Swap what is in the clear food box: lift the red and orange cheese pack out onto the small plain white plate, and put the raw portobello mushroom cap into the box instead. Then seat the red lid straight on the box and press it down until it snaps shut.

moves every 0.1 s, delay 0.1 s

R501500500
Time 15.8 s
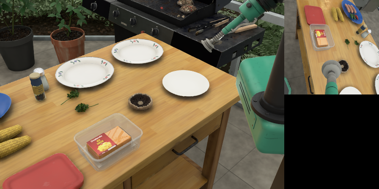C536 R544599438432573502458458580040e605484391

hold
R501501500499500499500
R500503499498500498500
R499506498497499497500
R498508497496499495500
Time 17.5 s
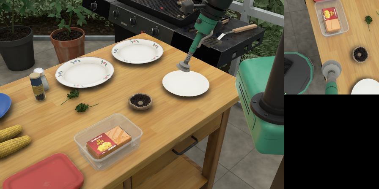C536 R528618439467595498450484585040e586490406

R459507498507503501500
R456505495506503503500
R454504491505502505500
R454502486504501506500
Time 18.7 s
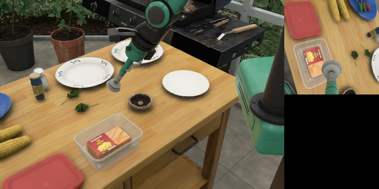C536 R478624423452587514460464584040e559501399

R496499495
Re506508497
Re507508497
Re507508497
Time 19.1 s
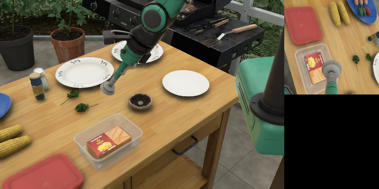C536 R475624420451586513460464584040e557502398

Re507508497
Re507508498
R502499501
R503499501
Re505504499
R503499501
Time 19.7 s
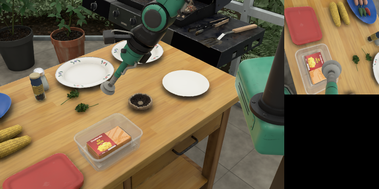C536 R475624420451586513460464584040e558502397

Re507508498
Re507509498
hold
R501500501
hold
R502503501e498505501
R502509501e498511501
R502516501e498517501
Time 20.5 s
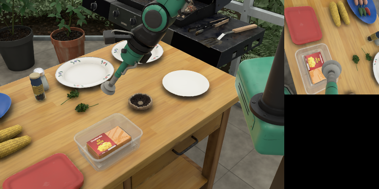C536 R475624420451586514460464584040e558502398

R501521501e497521501
R501523501e496523501
R501522501e497522501
R502520501e498521500
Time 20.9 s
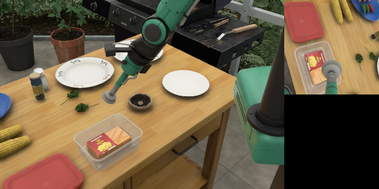C536 R475633420451586514460464584040e557510398

R502518500e499520500
R502518500e499520500
R502519501e498521501
R502519501e499520501
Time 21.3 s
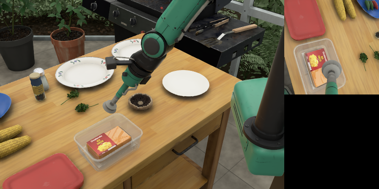C536 R475642420451586514460464584040e557519398

R502518501e499520500
R502518501e499520500
R502519501e499520500
R501519501e498521500
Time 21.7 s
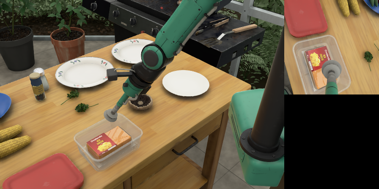C536 R475650420451586514460464584040e557528398

R501519501e498520500
R502518501e499520500
R502516501e500519500
R502512500e502516499
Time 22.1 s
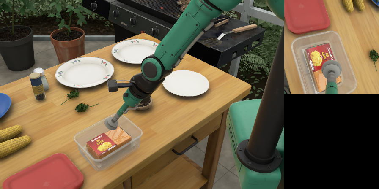C536 R475659420451586514460464584040e557536398

hold
hold
R501499501
R501501501
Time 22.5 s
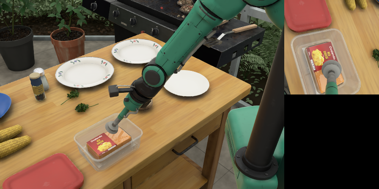C536 R475662420451586513460464584040e558540397

hold
hold
R499508499499499495500
R496519498497499489500
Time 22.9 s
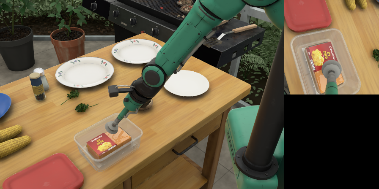C536 R475662420451586513460464584040e557540398

R495523499497499487500
R495521500497499488500
R494518501498500493500
R494516501499500498460
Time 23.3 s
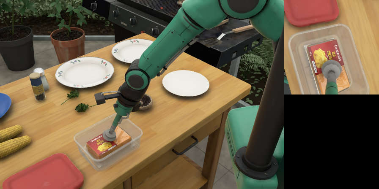C536 R473671420467594509453475585040e550548399

R496512501
R499509501
R501506500
hold
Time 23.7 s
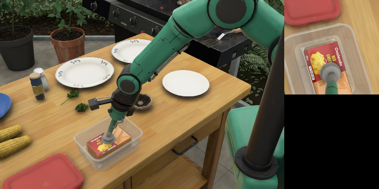C536 R470676420468595508453477585000e546553400

hold
hold
hold
hold
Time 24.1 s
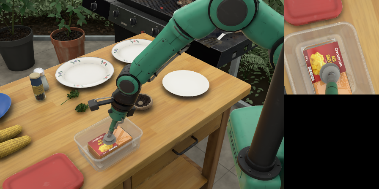C536 R471676420470595508452478585000e545554400

R499484502
R500465502
R499450504502501505500
R505449507502502507500
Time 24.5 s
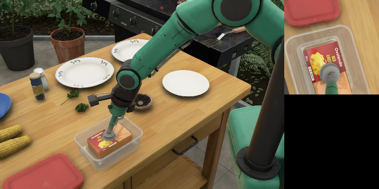C536 R471669420469595508453477585000e548549400

R514458519503504511500
R524472533504507512500
R529485540503510510500
R530492542502511507500
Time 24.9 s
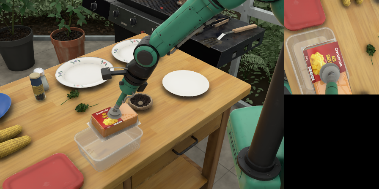C536 R477652427458590514462468587000e562537399

R531497543502511503500
R531499544501511501500
R532500544501511500500
R532500544501511500500
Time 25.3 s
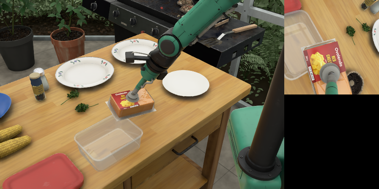C536 R491650445456587523478465591000e569533404

R533500544501512501500
R533500544501512501500
R533500544501512501500
R533499545501512501500
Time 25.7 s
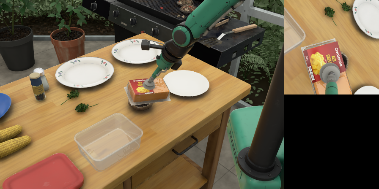C536 R505650463461587530494465594000e574533410

R533500544501511501500
R533500544501511500500
R534500544502512500500
R533500543502512501500
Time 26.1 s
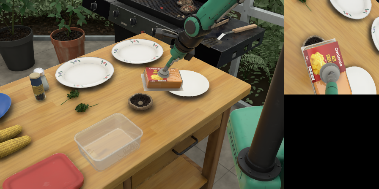C536 R519650482467587536510466593000e578534417

R533502543502511501500
R533504543501510500500
R532509543497510498500
R530514541492509496500
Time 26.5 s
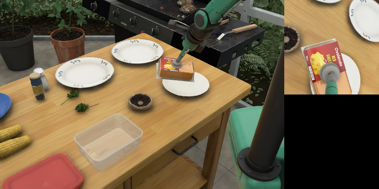C536 R533651500473587541526465590000e582537424

R525522534491507495500
R518527524491505495500
R509527513494503496500
R503521506498502498500
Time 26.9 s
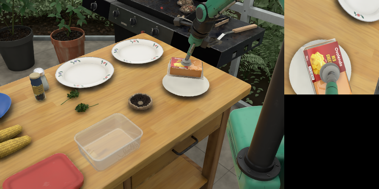C536 R544660515484594529533477591000e582548438

R501512501
R500503501
hold
hold
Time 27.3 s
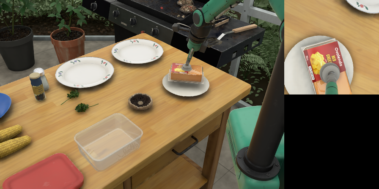C536 R544666516487595527534479591000e580552441

hold
hold
R499499502502500501500
R498500502
hold
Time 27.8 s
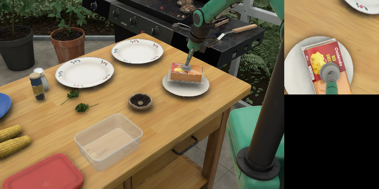C536 R544666516487595528535478591000e580552441

hold
hold
R502504494501499501500
R502509488
R502513491
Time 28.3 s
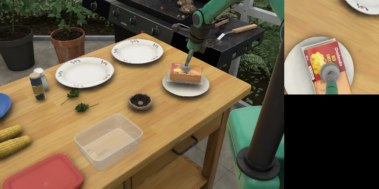C536 R544667515486595528534478591000e580552441

R501513498500500500530
R500509502
R500504502500500500500
hold
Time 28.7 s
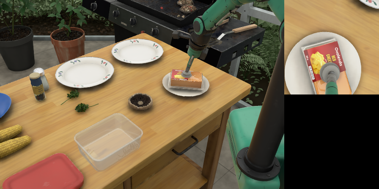C536 R544672513487595527534479592040e579554442

hold
hold
R500483494504499502500
R495466490508498504500
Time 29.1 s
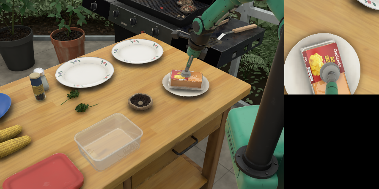C536 R544672513487595527534479592040e580553441

R486463481511496506500
R477472469512493506500
R471481463509491505500
R468489460505490503500
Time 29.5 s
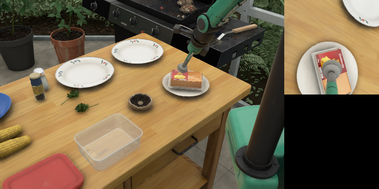C536 R538659505477589540530467590040e582541429

R467495459502490501500
R467499458500489500500
R466501459499489500500
R465503460499489500500
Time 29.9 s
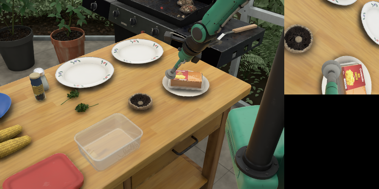C536 R524657488469586540517464592040e579536420

R466506464500490500500
R468509470501491501500
R475513482501494502500
R483515493501497502500
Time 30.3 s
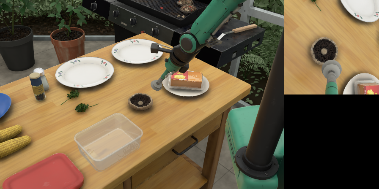C536 R510659473463586534502464593040e573537416

R491510497
hold
hold
hold
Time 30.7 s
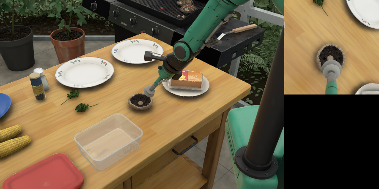C536 R505664471460585534501463593040e569540417

hold
hold
R502499500
R503499499
hold
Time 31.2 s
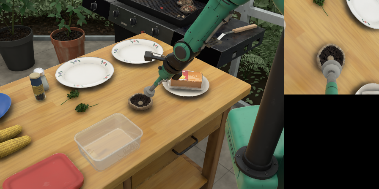C536 R505664471460585534501463593040e569540417

hold
hold
R495510505497499496500
R488522510494499493500
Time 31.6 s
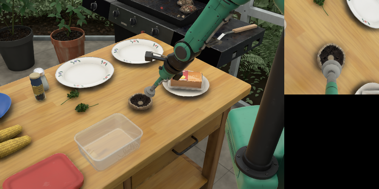C536 R506664470460585534501463593040e569540417

R486527511492500491500
R488525510492500491500
R491522507494500494500
R494519505497500497500
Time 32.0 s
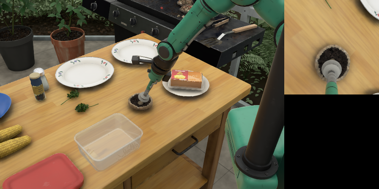C536 R500674475472593524496474596040e561551423

R496516504499500499500
R496514504500500500460
R497510503
R498507501
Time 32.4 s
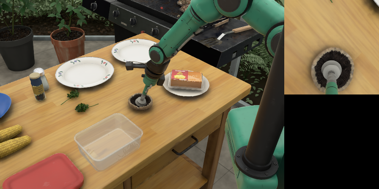C536 R497682477475594521495477597040e556558427

R500504500
hold
hold
hold
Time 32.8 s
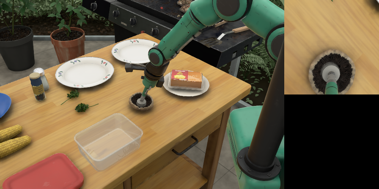C536 R497684477475594521495477597000e555561428

hold
R499502502
hold
hold
R499483500503499503500
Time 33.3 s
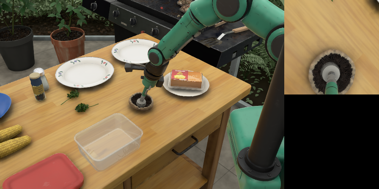C536 R497684477475595521495477597000e555561428

R498463498505499506500
R494451490507498509500
R491454479509496510500
R485464469507493508500
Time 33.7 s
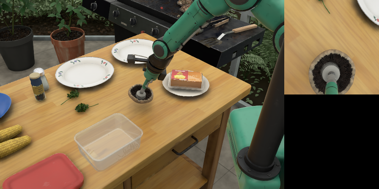C536 R496670475468591526495471596000e560550423

R479475460504491505500
R476486455501490502500
R475494452500489501500
R476499451499488500500
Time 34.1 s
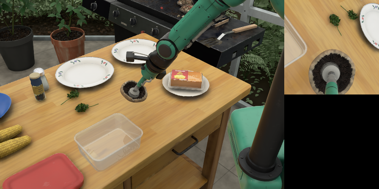C536 R489658458457586528486464592000e563541411

R476500450499488499500
R475501450497489494500
R476502452495489489500
R479504458495490488500
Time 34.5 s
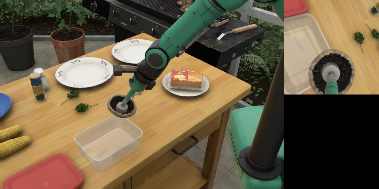C536 R479658436458589518469467589000e560540403

R482505465496491491500
R489510477497494495500
R494513489499497498500
R498509497
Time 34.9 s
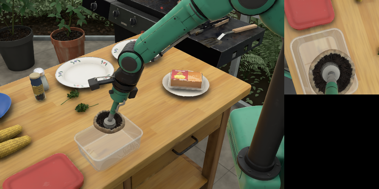C536 R472660420470595508453478586000e552545399

hold
R499500501500500502500
hold
hold
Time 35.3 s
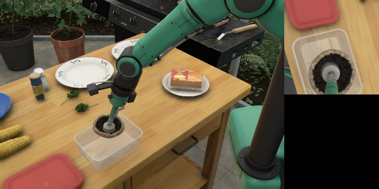C536 R472662419471595508452478585000e551546398

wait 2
R498501501
R497501502
R497501502
hold
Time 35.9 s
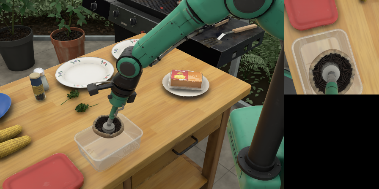C536 R472663419470595508452478585000e551547399

hold
R499513501
R499526501
R500532501
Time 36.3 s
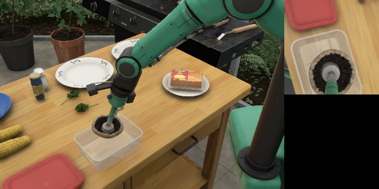C536 R471664419470595508452478585000e550548399

R499529502
R499526502
R499522501
R499517501
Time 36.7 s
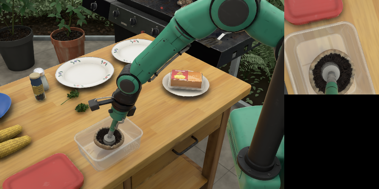C536 R472677419471595508452478585000e545555400

R499513501500500500530
R499508501
hold
R500503501
